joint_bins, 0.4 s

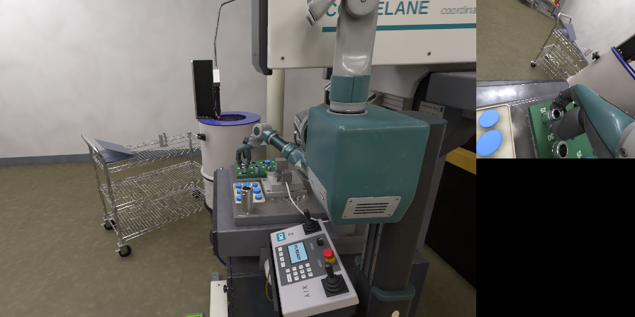R joints -20 43 66 77 45 -71 -15, 232 -743 72, -1 0 -100, 73 -68 -1, 17, tips 15 31 124, 23 64 125, 5 63 125, -10 43 56, -22 41 51. Torso joints 789. Base. Camera 293 559 610, -2 -93 -36, -100 3 -3

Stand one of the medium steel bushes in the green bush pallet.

129 128 128 125 128 129 126 7 128 128 128 128 128 128 128 128 128 128 128 128 128 128 128 128 128 128 128
